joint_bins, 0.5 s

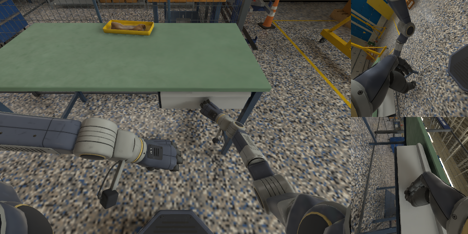R joints 26 32 -41 40 132 -32 -167, 691 -166 701, 85 0 -53, 27 87 42, 0, tips 14 39 123, 21 48 125, 4 49 125, -12 46 119, -27 53 109. L joints 48 97 -102 136 75 -38 1, 278 33 902, 18 -2 -98, 0 100 -2, 27, tips 15 -26 124, 21 -68 125, 4 -68 125, -13 -68 122, -28 -71 109. Torso joints 515. Base. Head 0 52. Camera 107 0 1369, 61 0 -79, 0 -100 0

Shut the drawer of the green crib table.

126 129 129 127 128 128 128 1 128 128 128 128 128 128 128 128 128 128 128 128 128 128 128 128 128 128 129 127 128 129 73 128 128 128 128 128 128 128 128 128 128 128 128 128 128 128 128 128 128 128 128 128
